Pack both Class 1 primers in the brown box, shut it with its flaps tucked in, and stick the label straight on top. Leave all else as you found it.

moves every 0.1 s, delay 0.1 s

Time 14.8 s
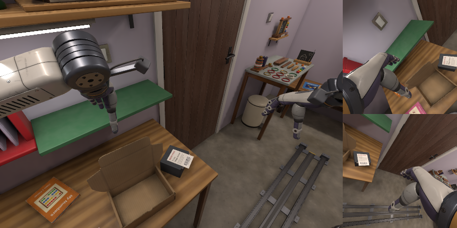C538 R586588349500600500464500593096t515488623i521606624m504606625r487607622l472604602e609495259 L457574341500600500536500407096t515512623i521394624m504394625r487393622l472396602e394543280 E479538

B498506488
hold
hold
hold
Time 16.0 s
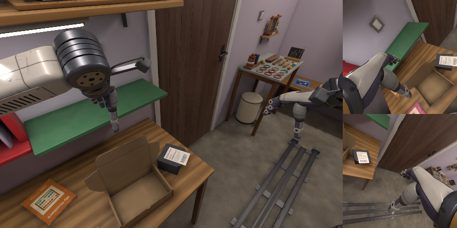C540 R591587347500600500467500594096t515488623i521606624m504606625r487607622l472604602e610494257 L461573343500600500533500405096t515512623i521394624m504394625r487393622l472396602e396542283 E481540

E588567
E578560
hold
hold
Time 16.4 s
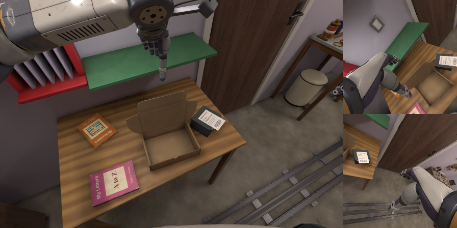C555 R624582313500600500500500600096t515488623i521606624m504606625r487607622l472604602e613489222 L501568352500600500500500400096t515512623i521394624m504394625r487393622l472396602e420537318 E500555

hold
hold
hold
hold
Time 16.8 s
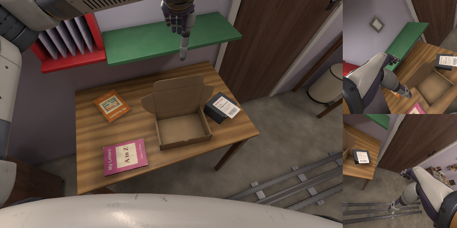C557 R628581307500600500505500600096t515488623i521606624m504606625r487607622l472604602e613488217 L507567353500600500495500400096t515512623i521394624m504394625r487393622l472396602e424536322 E503557

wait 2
R499501502
R497502505501499502500
R493504509503498503500
R490506513505498505500
R487508518506498506500e514513507
